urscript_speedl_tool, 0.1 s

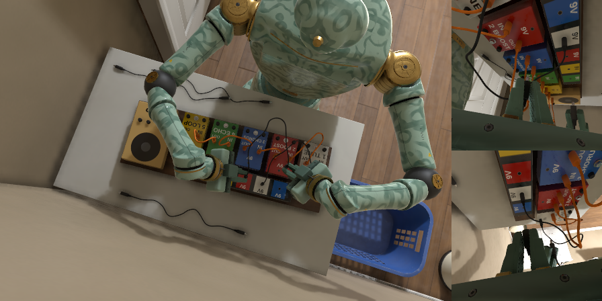R 49 935 89, 65 76 -8, 12 1 99, 10. L 184 940 110, -40 81 44, -74 0 -67, 10. Base. Camera 1944, 0 98 17, 100 0 0

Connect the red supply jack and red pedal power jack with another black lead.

speedl(in_tool([0.158, 0.001, 0.187, 0.00, 0.00, 0.00]), a=5) # right
rq_move(255) # right
speedl(in_tool([0.139, -0.001, 0.205, 0.02, -0.03, -0.02]), a=5) # left
rq_move(255) # left
set_base([0.000, 0.000, 0.00])
